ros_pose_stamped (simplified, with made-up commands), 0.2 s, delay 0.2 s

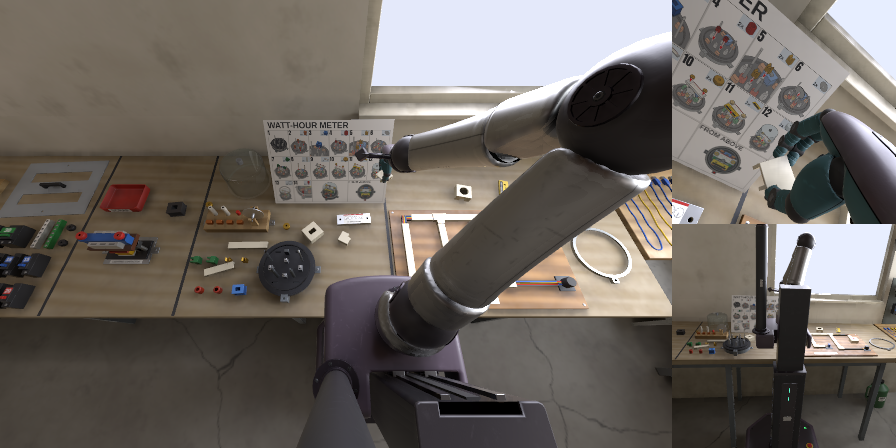R 492 1 1051, 0 0 -100, 100 -6 0, 28, tips 15 25 124, 24 68 125, 6 68 125, -10 42 56, -22 42 51. Base. Head 0 63. Camera 7 152 1658, 45 0 -89, 0 -100 0
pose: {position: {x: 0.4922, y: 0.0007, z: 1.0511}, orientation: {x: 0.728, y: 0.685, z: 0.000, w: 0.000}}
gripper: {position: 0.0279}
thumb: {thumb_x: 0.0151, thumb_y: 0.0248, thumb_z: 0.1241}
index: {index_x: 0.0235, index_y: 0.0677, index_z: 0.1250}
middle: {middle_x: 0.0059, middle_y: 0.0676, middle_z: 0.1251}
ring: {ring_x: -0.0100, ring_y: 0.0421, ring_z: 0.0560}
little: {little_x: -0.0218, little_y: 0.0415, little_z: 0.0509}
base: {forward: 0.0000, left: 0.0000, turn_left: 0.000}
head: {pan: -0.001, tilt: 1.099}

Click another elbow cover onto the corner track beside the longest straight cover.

pose: {position: {x: 0.4925, y: 0.0017, z: 1.0509}, orientation: {x: 0.729, y: 0.685, z: 0.000, w: 0.001}}
gripper: {position: 0.0129}
thumb: {thumb_x: 0.0151, thumb_y: 0.0448, thumb_z: 0.1181}
index: {index_x: 0.0222, index_y: 0.0579, index_z: 0.1221}
middle: {middle_x: 0.0059, middle_y: 0.0575, middle_z: 0.1214}
ring: {ring_x: -0.0100, ring_y: 0.0427, ring_z: 0.0559}
little: {little_x: -0.0215, little_y: 0.0415, little_z: 0.0509}
base: {forward: -0.0006, left: 0.0007, turn_left: 0.000}
head: {pan: -0.001, tilt: 1.097}
